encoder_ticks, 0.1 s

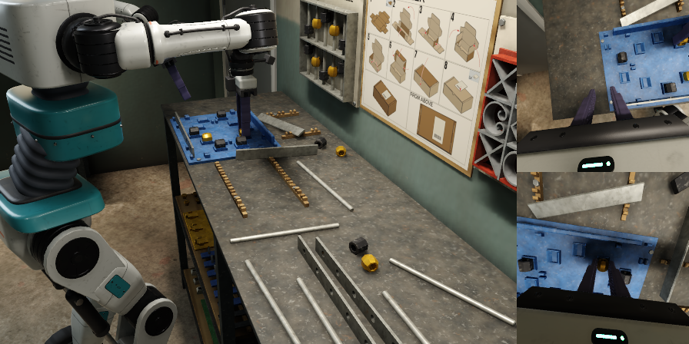R joints 92 23 -105 84 -87 76 86, 503 -99 32, 0 0 -100, -42 -91 0, 25. L joints 99 52 -107 116 -105 62 43, 493 181 83, 34 -15 -93, -42 -91 0, 36. Torso joints 332. Base. Camera -365 -1151 552, 59 68 -43, 75 -67 -2
3092,2308,858,3007,1058,2917,3025,25,3171,2640,832,3366,858,2755,2538,36,332,0,0,2048

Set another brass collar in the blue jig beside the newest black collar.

3091,2308,858,3007,1057,2916,3026,36,3171,2640,833,3366,858,2755,2538,36,332,0,0,2048
